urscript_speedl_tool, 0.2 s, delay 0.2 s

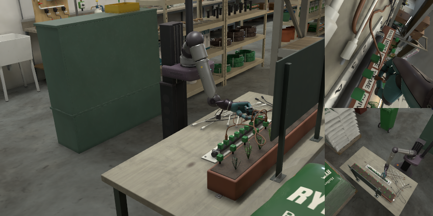R 443 766 1649, 47 30 -83, 87 0 49, 0, tips 14 36 106, 18 57 108, 7 45 63, -10 43 55, -22 42 50. Base. Camera 845, -2 38 93, 100 6 0

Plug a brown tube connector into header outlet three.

speedl(in_tool([0.005, 0.000, 0.003, 0.00, 0.00, 0.00]), a=5)
rq_move(255)
set_thumb([0.000, 0.007, -0.005])
set_index([0.000, -0.008, -0.006])
set_middle([0.000, 0.000, 0.000])
set_ring([0.000, 0.000, 0.000])
set_little([0.000, 0.000, 0.000])
set_base([0.000, 0.000, 0.00])
